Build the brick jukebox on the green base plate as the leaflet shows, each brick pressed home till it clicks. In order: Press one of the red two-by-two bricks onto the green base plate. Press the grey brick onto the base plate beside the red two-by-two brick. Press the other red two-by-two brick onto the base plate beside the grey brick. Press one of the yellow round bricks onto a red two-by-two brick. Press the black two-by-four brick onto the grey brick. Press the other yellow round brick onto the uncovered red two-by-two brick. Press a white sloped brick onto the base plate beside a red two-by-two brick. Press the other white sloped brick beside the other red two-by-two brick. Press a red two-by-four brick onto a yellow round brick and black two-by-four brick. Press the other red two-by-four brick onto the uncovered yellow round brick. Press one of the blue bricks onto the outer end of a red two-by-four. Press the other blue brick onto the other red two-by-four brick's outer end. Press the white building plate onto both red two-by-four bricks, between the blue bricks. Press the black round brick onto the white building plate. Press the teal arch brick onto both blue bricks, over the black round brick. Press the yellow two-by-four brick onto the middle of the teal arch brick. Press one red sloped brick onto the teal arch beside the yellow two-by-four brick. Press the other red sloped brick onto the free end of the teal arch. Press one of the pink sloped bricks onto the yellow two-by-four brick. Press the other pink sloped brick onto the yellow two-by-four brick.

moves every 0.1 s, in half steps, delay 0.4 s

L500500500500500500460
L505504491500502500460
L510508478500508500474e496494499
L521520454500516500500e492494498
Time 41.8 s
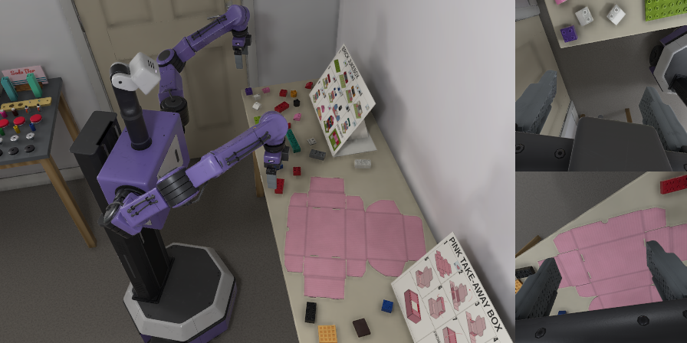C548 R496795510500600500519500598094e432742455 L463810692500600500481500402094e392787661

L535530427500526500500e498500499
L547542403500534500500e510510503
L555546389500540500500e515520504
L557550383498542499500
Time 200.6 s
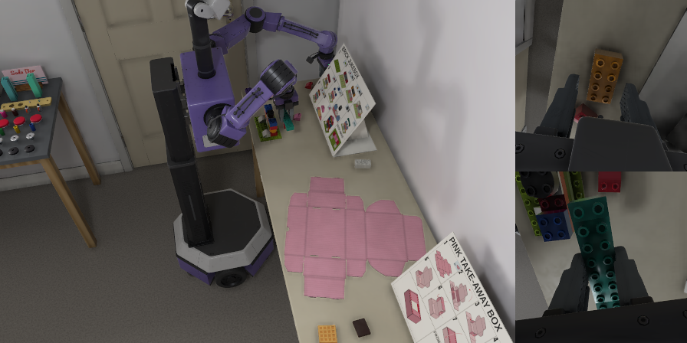C548 R505842635500600500597500524031e499737570 L557862722500600500530500404048e477786734

R487510513
hold
hold
hold
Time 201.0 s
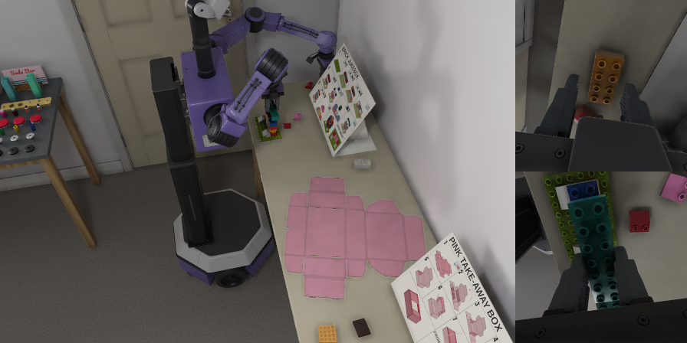C548 R493843648500600499598500520031e496738582 L557862722500600500530500404048e477786734

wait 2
R500504500
R500508500
R500512500
R500514500
R500514500
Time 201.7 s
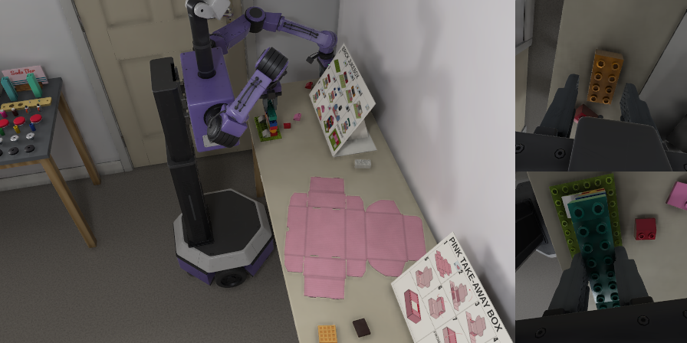C548 R492844649500600500598500519031e496738583 L557862722500600500530500404048e477786734

R500510500
R500508500
R500508500
R500512500
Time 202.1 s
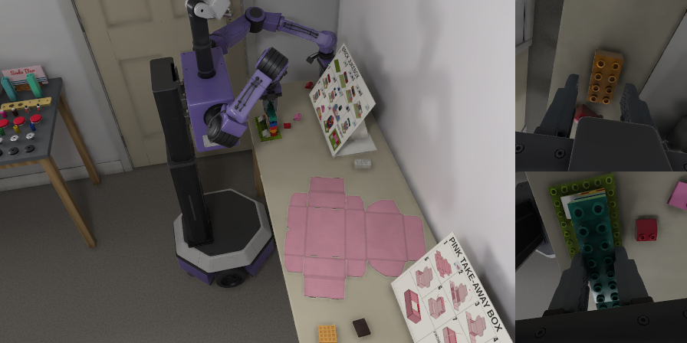C548 R492846649500600500598500519031e496739584 L557862722500600500530500404048e477786734

R500514497
R500516497
R500520497
hold
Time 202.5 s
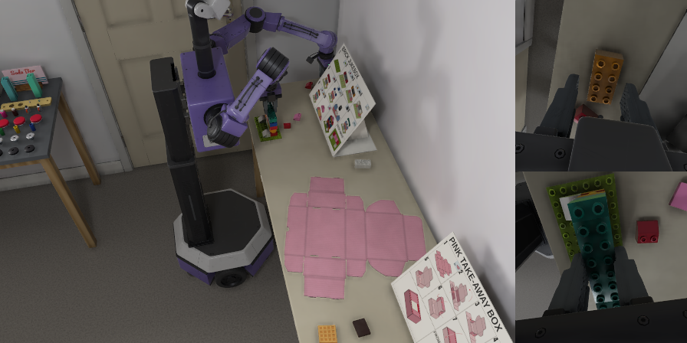C548 R492847649500600500598500519031e497739584 L557862722500600500530500404048e477786734

hold
hold
R500508497 L503504500
R500502497 L504506498
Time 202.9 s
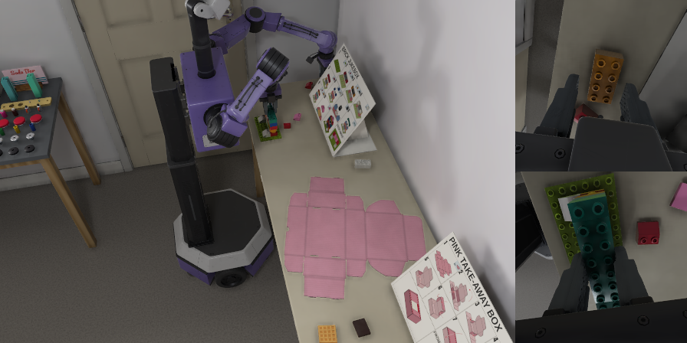C548 R492848649500600500598500519031e497740585 L557862722500600500530500404048e477786734

R500500497 L502508497
L502510497
L501516496
L501522498
R500500500 L500528500
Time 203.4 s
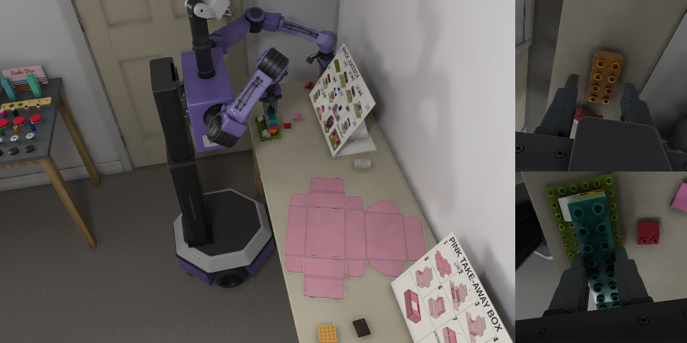C548 R492848649500600500598500519031e497740584 L557863722500600500530500404048e477786734

L500530500
L500524500e500516500
R500500500500500500518 L500516500500500500460
L500508500500500500460
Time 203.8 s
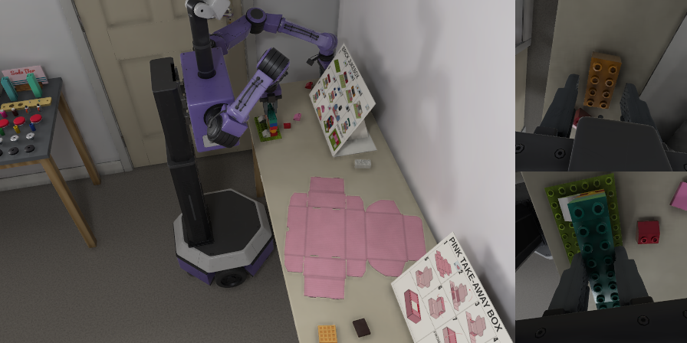C548 R492848649500600500598500519031e497740584 L557866721500600500530500404048e478787733

L500504500500500500463
hold
R500498500 L500500500
R500484500 L499486502
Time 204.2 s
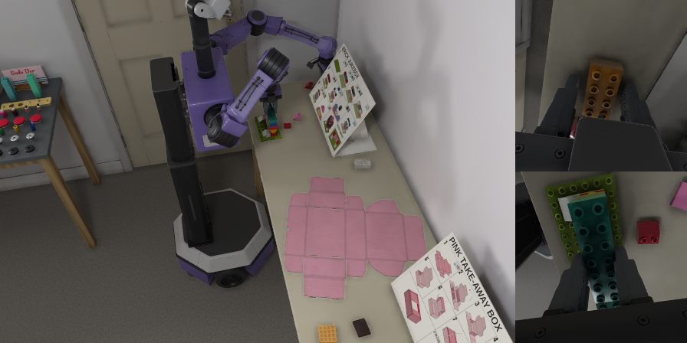C548 R492848649500600500598500519048e497740584 L558869721500600500530500404031e478789733

R501464498 L494464501
R507434491 L478430498
R517416478500502500500e486470440 L454404494e450452537
R542440449500504500500e494476427 L423400488e425448553
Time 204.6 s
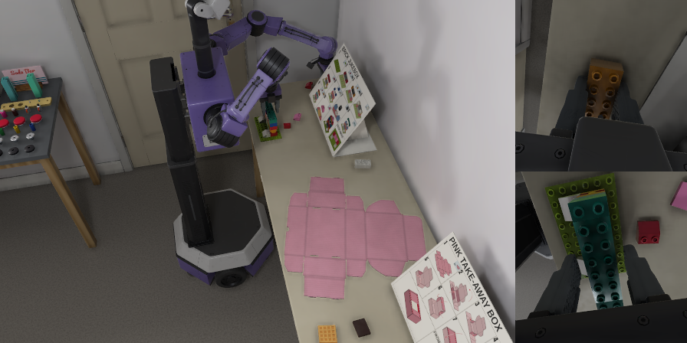C548 R492848649500600500598500520049e497739584 L557869721500600500530500404031e478789733

R566480422500506500500e506488421 L396408480500502500500e409456558
R585516404499508502500e519502421 L383426464500512500500e404466554
R593534395499510502500 L381440445500526503500e411476545
R594538393498510499500 L391456419500548503500e437486529
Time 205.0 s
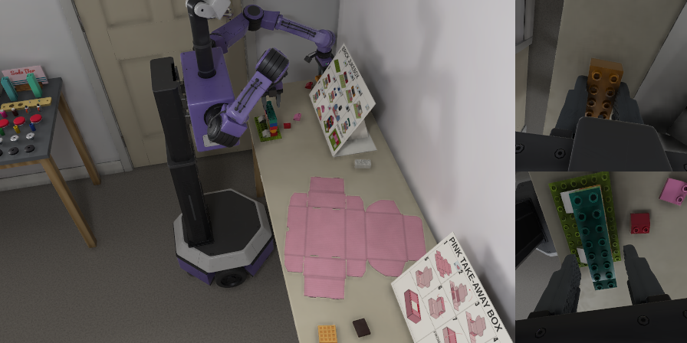C548 R495837646500600501598500519049e495735576 L552856721501600500530500404031e471782738

R595540392498510499500 L401468397500566503500e462492516
R594538390498508499500 L410478381500580503500e486494504
R595540392498508499500 L418484375500588503500
R594540393498508499500 L419486373500590503500
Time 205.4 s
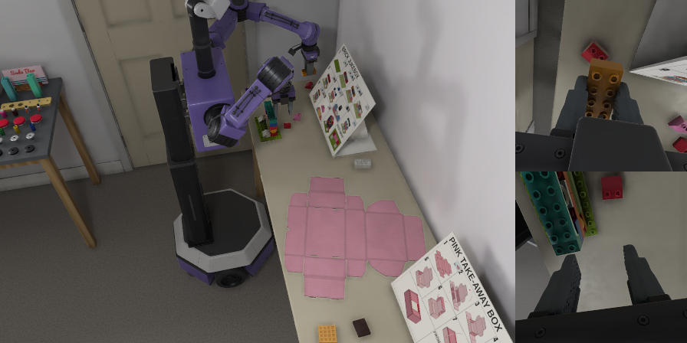C548 R509840630499600501599500514049e499736562 L533845713501600500518500402031e457778746

R589538400498508499500 L420486371499592502500
R573530417498506499500 L419486370499592502500e536490480
R554522438 L419488370499592502500
R531512463498502499500 L418488372499590502500
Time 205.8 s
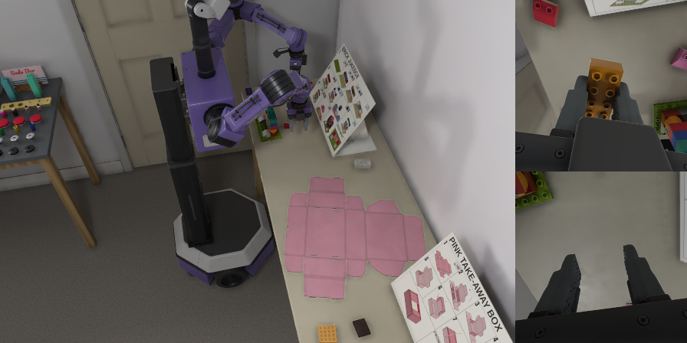C548 R524846613500600500600500509049e501740550 L519842693501600501472501404031e455776747

L419488373499590502500
L421490374499590502500e572482444
L424496379499586502500e577490438
L442510406499566502500e565502447
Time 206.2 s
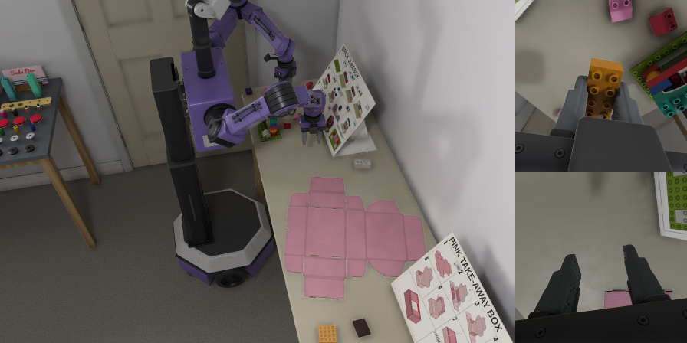C548 R534850601500600500600500506049e503743543 L506840672501600501428501430031e462774743

L461520436499544502500e548510461
L479520468
hold
L495504496498504499500
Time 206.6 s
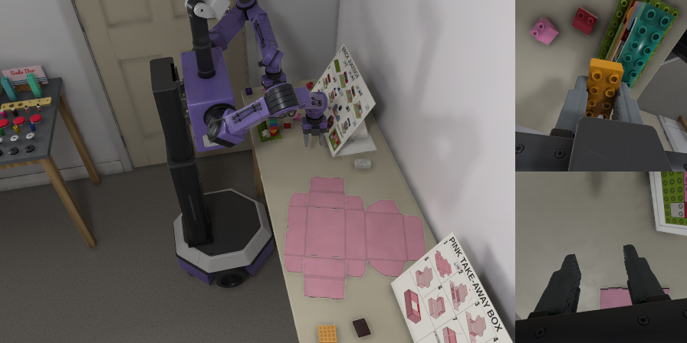C548 R535851600500600500600500506049e503743543 L494839653500600501404501471031e474771733

hold
hold
hold
hold
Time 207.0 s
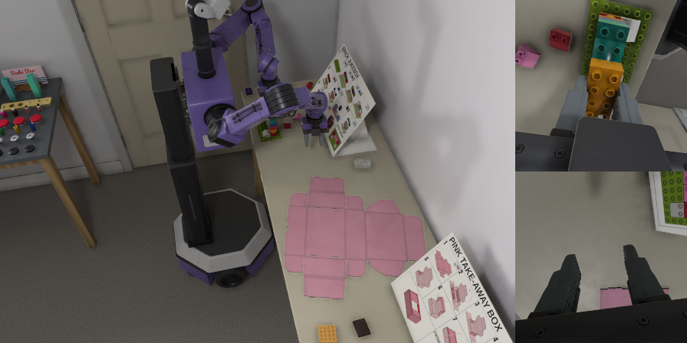C548 R535851600500600500600500506049e503743543 L492841649500600500402500480031e477772731

L501504498
L501506498500498500500
L501508498
L501508498
L500508500
L500508500
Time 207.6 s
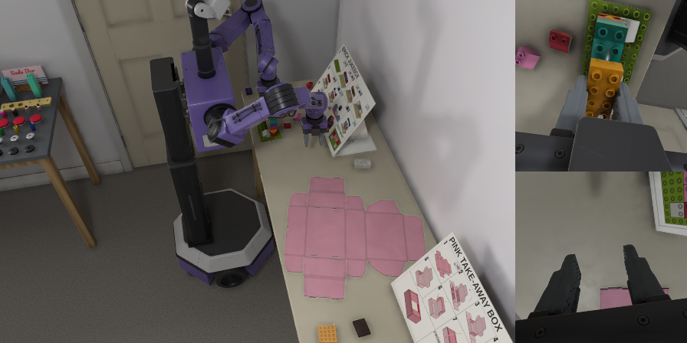C548 R535851600500600500600500506049e503743543 L492841649500600500402500480031e477773731

L500510500
L500516500
L500518500
R502502501 L500522500
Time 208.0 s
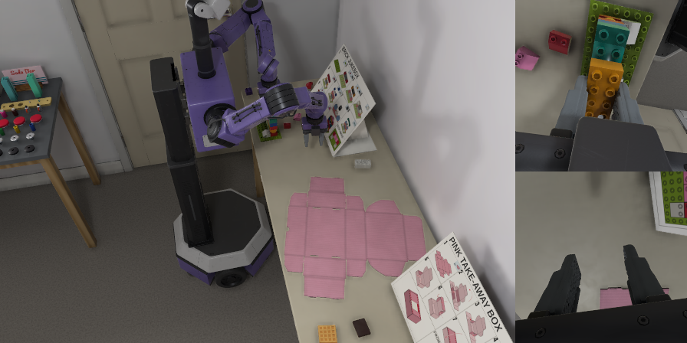C548 R535851600500600500600500506049e503743543 L492843649500600500402500480031e477773730

L500522500
L500522500
hold
hold
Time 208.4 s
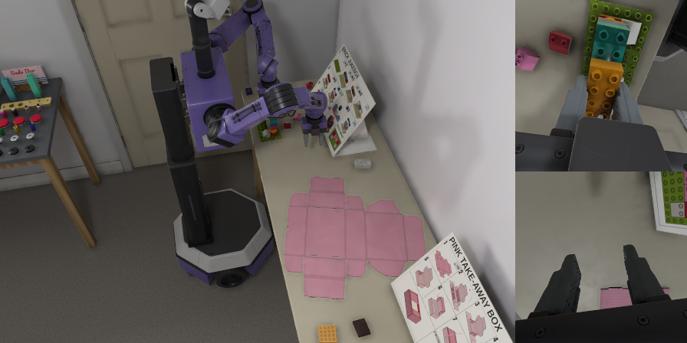C548 R535850600500600500600500506049e503743543 L492843649501600500402501480031e478773730

hold
L500512500
R503500500 L500502500
L498500499
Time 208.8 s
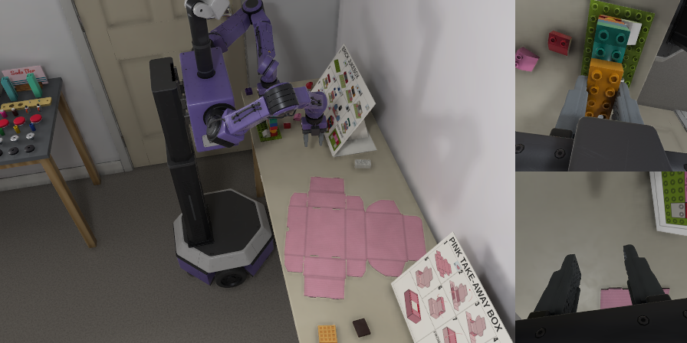C548 R535851600500600500600500506049e503743543 L492844649501600500402501480031e478773730

L498500499500500503517
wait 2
L500498500500500500500
L500496500
L500484500e496498505
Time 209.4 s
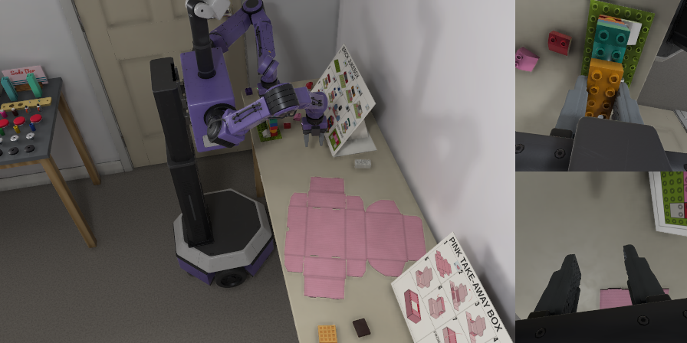C548 R535851600500600500600500506049e503743543 L492844649500600500402500480048e478773730

L500466500
L502434501
L504410508500498500500
L521416532500486500500e459464523
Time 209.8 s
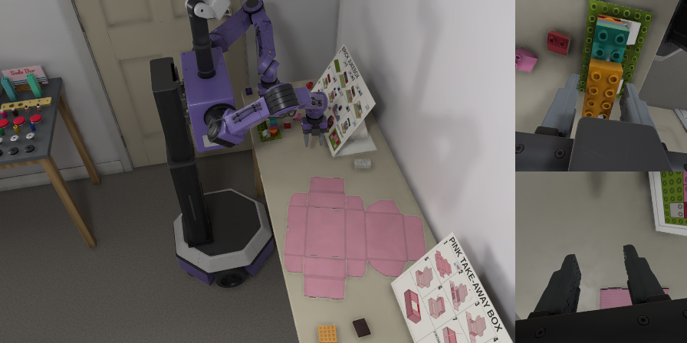C548 R535851600500600500600500506049e503743543 L492843649500600500402500480048e478773730

R499500502 L539442561500474500500e449488539
R492504517 L556486584500464500500e448516550
R484508536 L565524599500460500500e449534552
R468516567 L568548604500458500500e455546548
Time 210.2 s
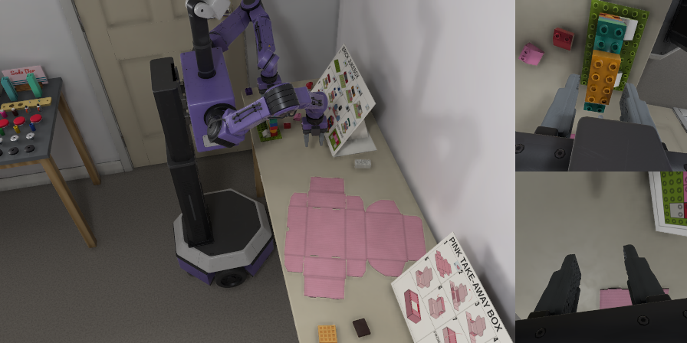C548 R535851600500600500600500506049e503743543 L492832650500600500402500479048e473766732

R454522594 L567558606502456501500
R443528615e521506603 L568560607502456501500
R438530627e518512613 L568562607501456498500
R435530632e511518618 L568562607501456498500
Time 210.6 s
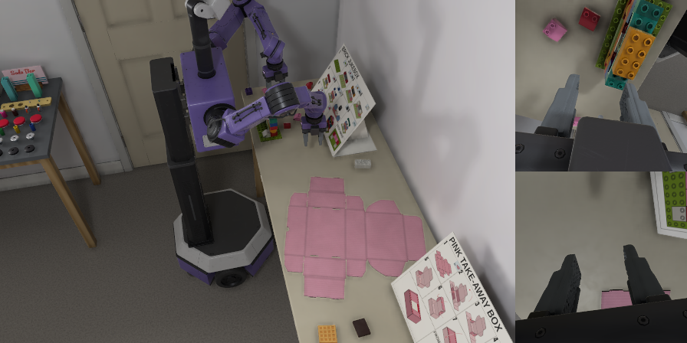C548 R534851604500600500600500506049e504743547 L501830663500600499408500460048e465771740

R435530632e507524617 L568562607501456498500
R434530629e501528615 L568560607501456498500
R438528624e496532609 L568560607501456498500
R448524602e493530586 L570562606501456498500
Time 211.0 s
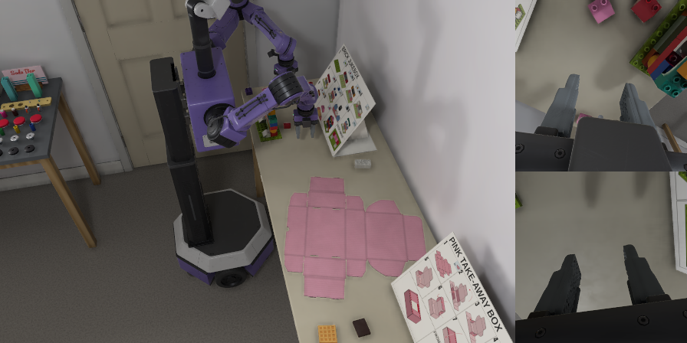C548 R525856622500600499600500506049e507745565 L513840680500600500421500439048e459778745

R462518574e492524562 L568562604501456498500
R478510544 L568560602501456498500
L564554596501460498500
L553544578501468498500
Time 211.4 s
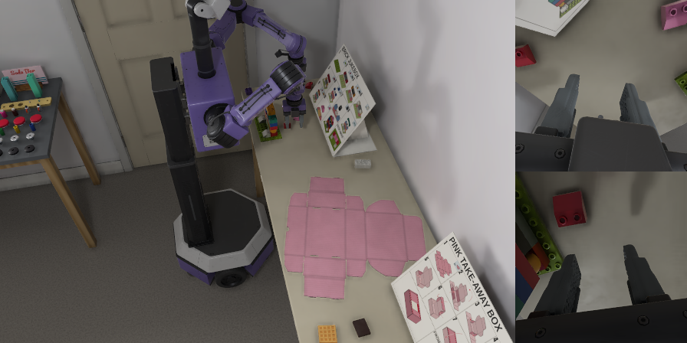C548 R515861643500600499600500506049e507750583 L524849697500600499438499421048e457783747

L540532556501476498500
L524518531
L512508514
hold
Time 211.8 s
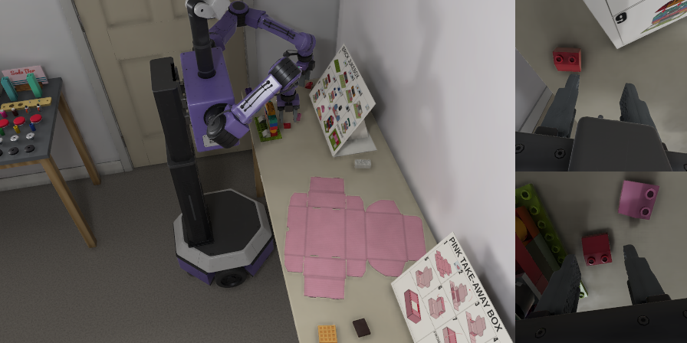C548 R511862650500600499600500506049e506752588 L535859714500600500459499409048e460786746

hold
hold
hold
hold
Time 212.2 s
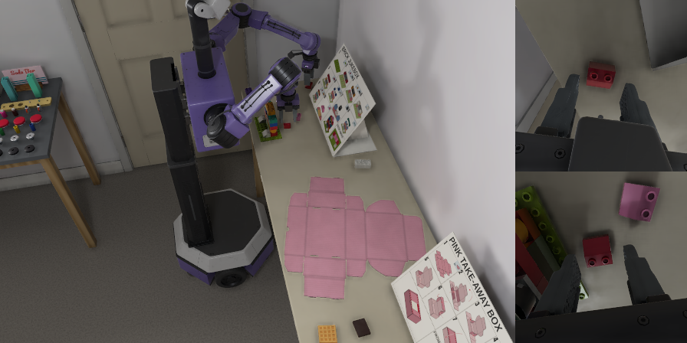C548 R511862650500600500600500506049e506752588 L538862720500600500467500406048e461787746

R497506500
R497512500500502500500
R497520500
R497526500
R500530500
R500530500
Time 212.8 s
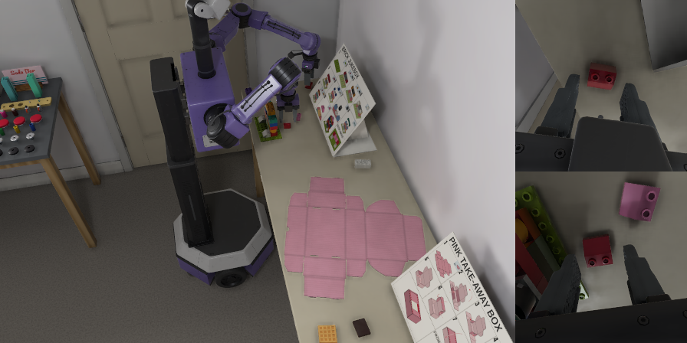C548 R511863650500600500600500506049e507752588 L539862720500600500467500406048e461787746

R500524500
R498516499
hold
hold
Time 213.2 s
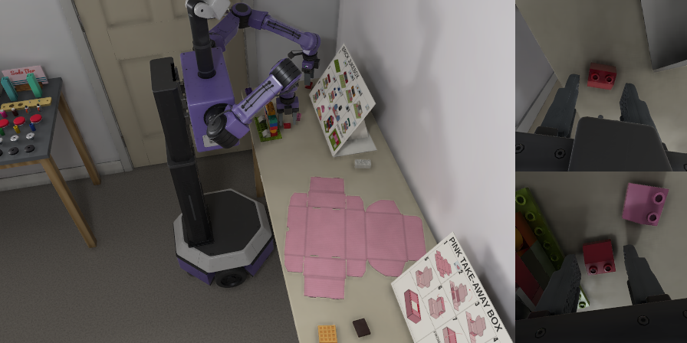C548 R510868650500600500600500505049e507755590 L539862720500600500467500406048e461787746

hold
R500500500500500500460
R500500500500500500460
R500500500500500500463
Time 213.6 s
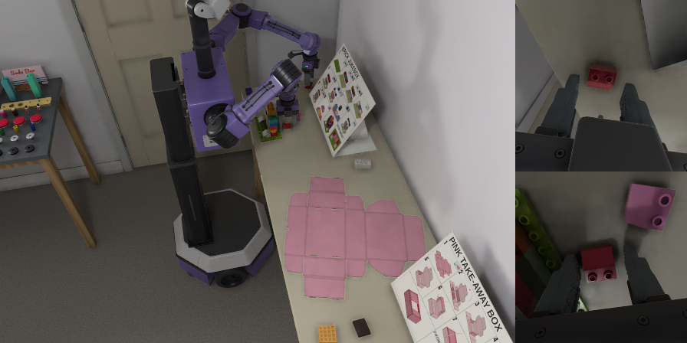C548 R510870650500600500600500505049e508756591 L539862720500600500467500406048e461787746

hold
R500496500
R500482500
R500460500
R500426500e485458470
R500394500e478444457
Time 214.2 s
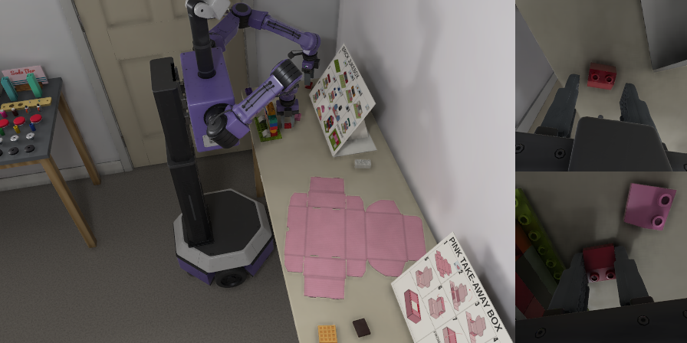C548 R510870650500600500600500505031e508756591 L539862720500600500467500406048e461787746

R497368500e471436449
R489360504500498500500e468438450
R465368516500492500500e463444466
R439388529499488502500e460454486
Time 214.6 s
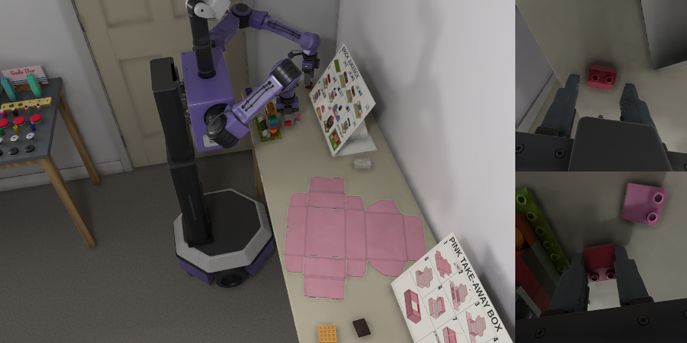C548 R510862650500600500600500505031e506750587 L539862720500600500467500406048e461787746

R411430542499482502500e462472516
R395470550499480502500e466488540
R407504544500482500500e477500546
R434518532500486500500e486506540
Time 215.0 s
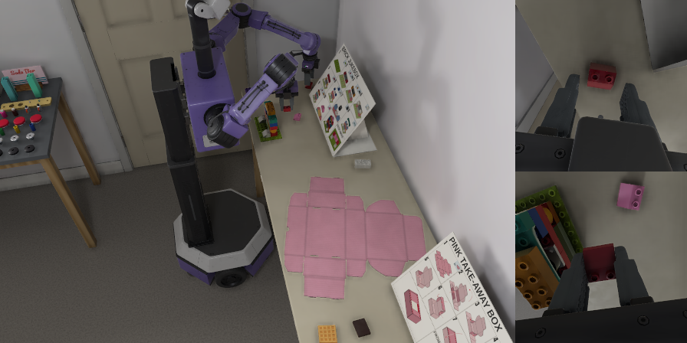C548 R508840652501600500600499507031e500741580 L539862720500600500467500406048e461787746

R465518516e496506525
Re500504510
hold
hold
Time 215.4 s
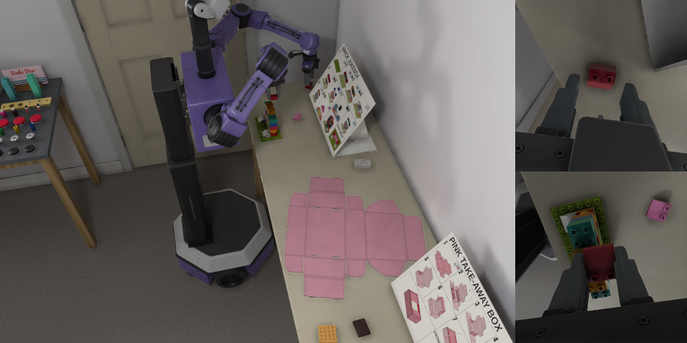C548 R492835659501600500598499517031e495739587 L538862720500600500467500406048e461787746

hold
hold
hold
R502506501
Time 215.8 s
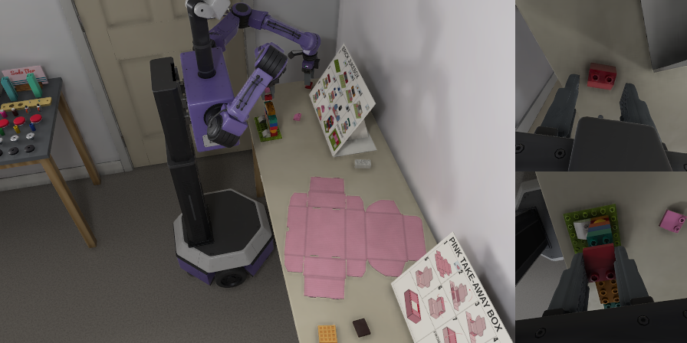C548 R489837660500600500598500520031e495740588 L539862720500600500467500406048e461787746

R500514503
R500522503
R499528502
R500526500
R500522497
R502514497
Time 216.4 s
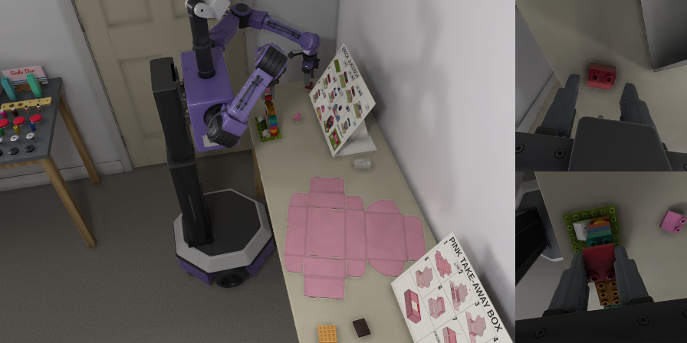C548 R489838661500600500598500520031e496741589 L539862720500600500467500406048e461787746

R501510498
R501508498
R500508500
R500512500
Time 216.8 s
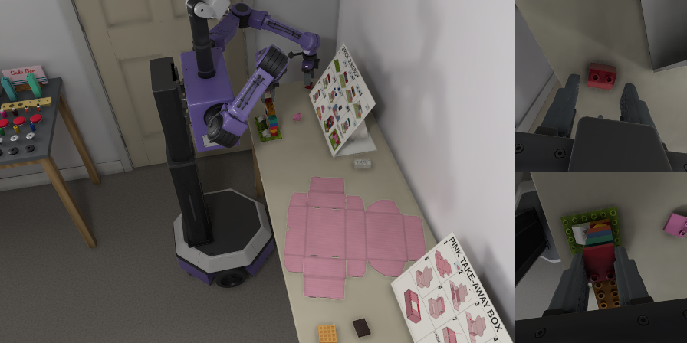C548 R489842661500600500598500520031e496742590 L539862720500600500467500406048e461787746

R498514499
R498518499
R500522500
hold
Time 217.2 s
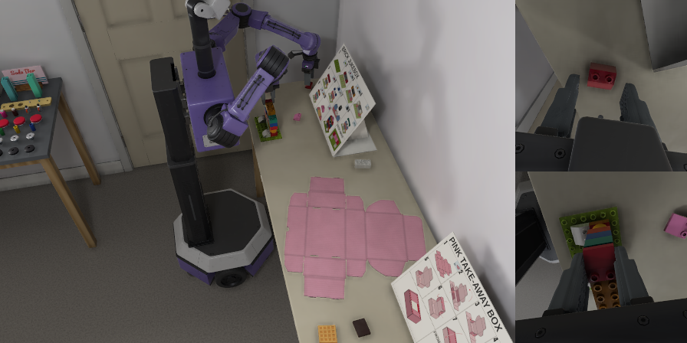C548 R490843661500600500598500520031e497743591 L538862720501600500467500406048e461787746

hold
hold
R498510499 L502514501500498500500
R498502499e496496499 L502528501
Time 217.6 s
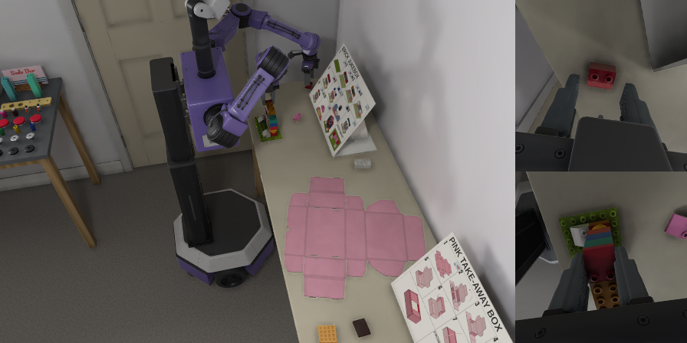C548 R490844661500600500598500520031e497743591 L538862720501600500467500406048e461787746

Re496496499 L502538501
R498500499 L500538500
L500528500
R498500499500500500517 L500518500500500500460
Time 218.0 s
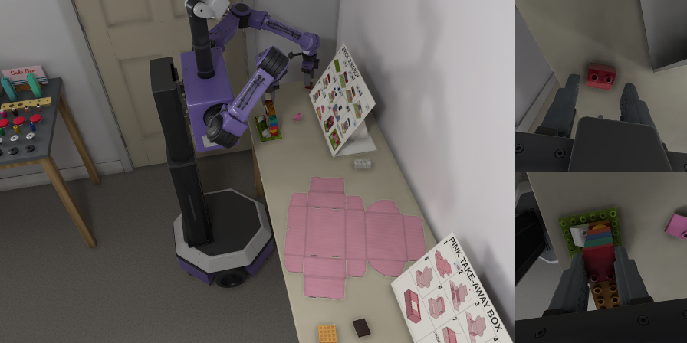C548 R490844661500600500598500520031e497743591 L538864720501600500467500406048e461787746

L500508500500500500460
R500500500 L500504500500500500467
hold
R502498501 L500500500
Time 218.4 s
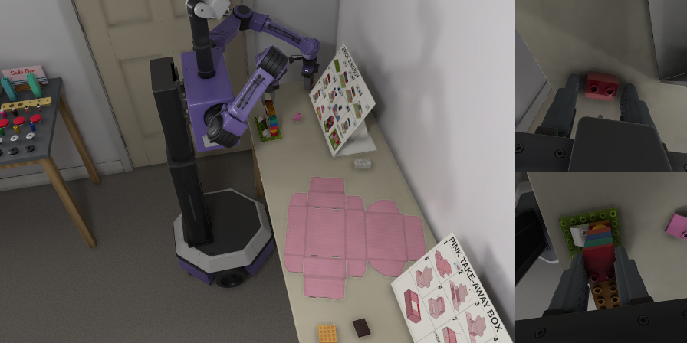C548 R489844660500600500598500520046e496743591 L539869720500600500467500405033e462789745

R502486501 L497486498502504501500e499502502
R500466500 L495468493502510501500
R504434495500504500500 L487452477500534500500
R510412487500512500500 L478448460500558500500
R534420466500534500500e489466440 L470452444500576500500
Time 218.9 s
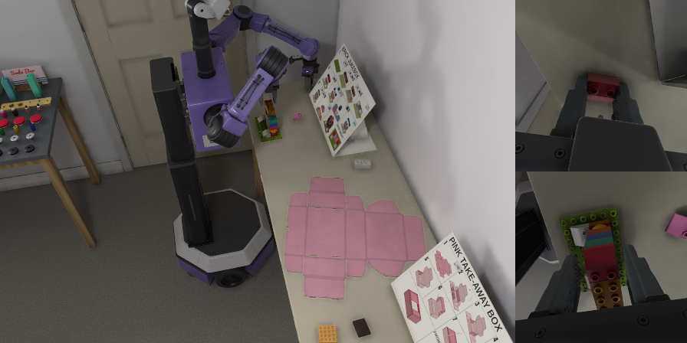C548 R490844661500600500598500520048e496742591 L538869720500600500467500406031e462789745

R557448443502556501500e490470431 L467462438499586502500
R578476427499574502500 L467470438499590502500
R584490419499582502500 L467472438499590502500
R587494418500584500500 L467474438500590500500e496500502
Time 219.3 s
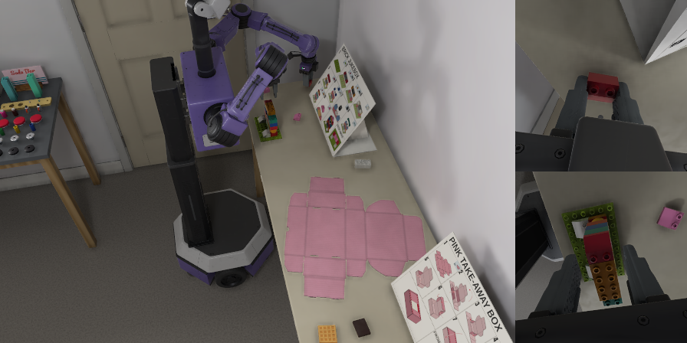C548 R491832659501600500599499513048e495738585 L536861714501600500443501417031e460787746

R587496416500584500500 L465474437500590500500
R587496415500584500500e492486445 L465474437500590500500
R587496416498584499500 L467474436500590500500
R588496417498586499500 L468474437502590501500e512500494
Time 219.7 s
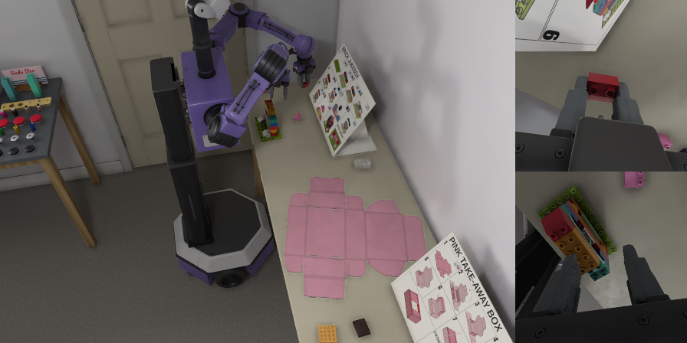C548 R505829647500600500595500470048e495734573 L530856704500600500410500456031e459786747

R587498418498586499500 L467474438500592500500
R588496417500584500500 L467474438499592502500
R587498416500584500500 L465474437499590502500
R587496416498584499500 L465472437500590500500e520500488
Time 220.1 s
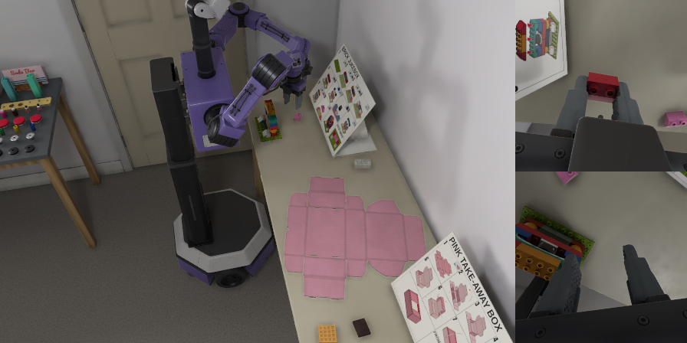C548 R519828633500600501570500429048e494732564 L525852694501600500400501506031e460786746

R585496417498584499500e496500482 L465472437500590500500
R586496420498582499500e499500489 L467474438500590500500
R579496425498578499500e502502491 L467474438500590500500
R564498438500562500500e505504494 L467474438500590500500
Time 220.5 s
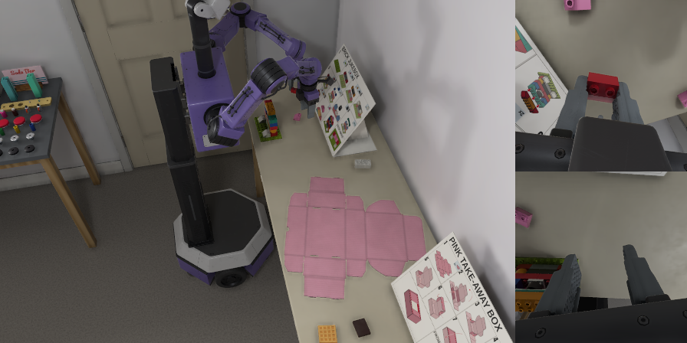C548 R533828619500600501529501404048e493732557 L519847684500600500417500555031e462785745

R547498453500546500500 L465474437500592500500
R528500474500526500500 L465474437499590502500
L465474437499590502500
L467474438499590502500e535502474
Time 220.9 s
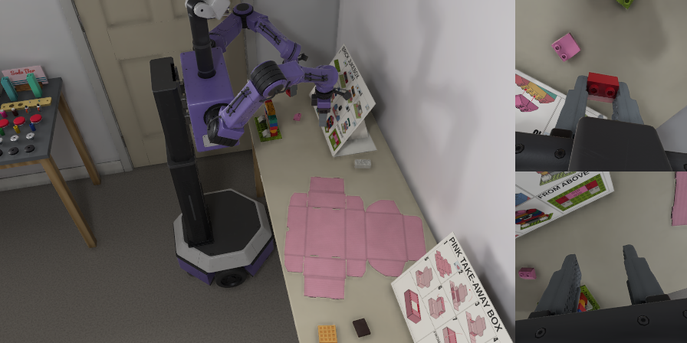C548 R546827607500600500485500401048e493732555 L514843673501600500455500589031e466786743

R500500500 L467474438500590500500e538506471
L465474437500592500500
L465474437500590500500
L465472437500590500500
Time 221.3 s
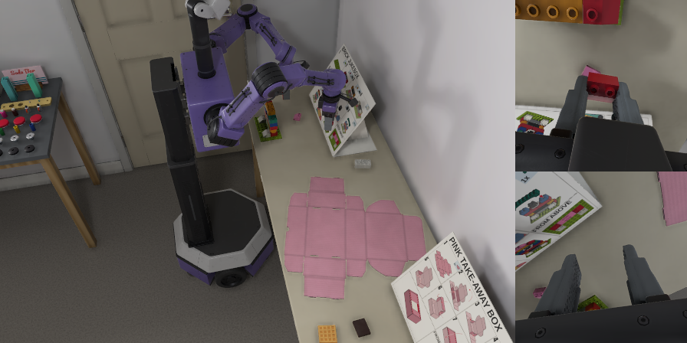C548 R550827603500600501473500404048e494733555 L508839663500600500505500600031e471785739

L467472438500590500500e541502458
L467474438500592500500e543510452
L467478438500590500500e542512449
L467490438500588500500e542520447
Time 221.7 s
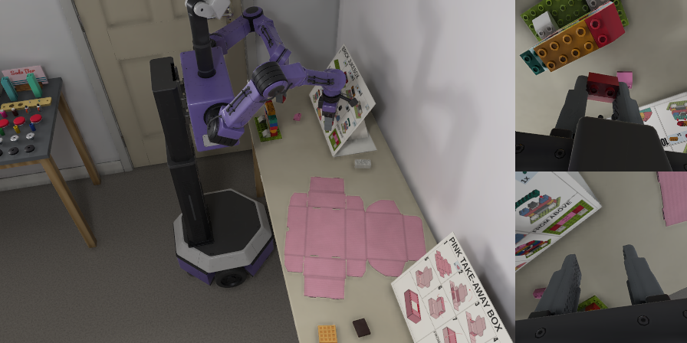C548 R550827603500600500473500404048e494732555 L502834653500600500554500584031e478785733

L468508444499582502500e537530450
L477528459499560502500e528542464
L487538477499536502500
L495532491
